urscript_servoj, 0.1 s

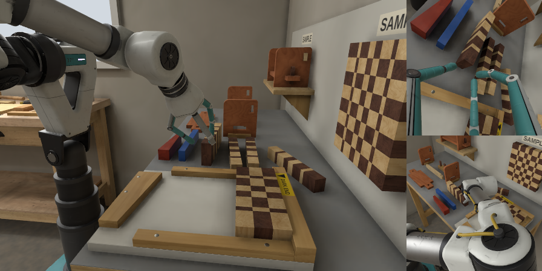R joints 129 52 -126 134 104 -29 61, 502 -11 105, 16 65 -74, 96 7 27, 34, tips 0 -49 199, 9 5 200, -9 5 200. Torso joints 302. Camera 682 -630 324, -28 91 -31, 95 30 -1
servoj([2.2477, 0.9084, -2.2025, 2.3389, 1.8096, -0.5013, 1.0622])
rq_move(205)
set_thumb([0.000, -0.049, 0.199])
set_index([0.009, 0.005, 0.200])
set_middle([-0.009, 0.005, 0.200])
set_torso([0.302])

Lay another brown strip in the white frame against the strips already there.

servoj([2.2028, 0.8042, -2.1924, 2.3583, 1.6486, -0.3951, 1.3381])
set_thumb([0.000, -0.049, 0.200])
set_torso([0.303])
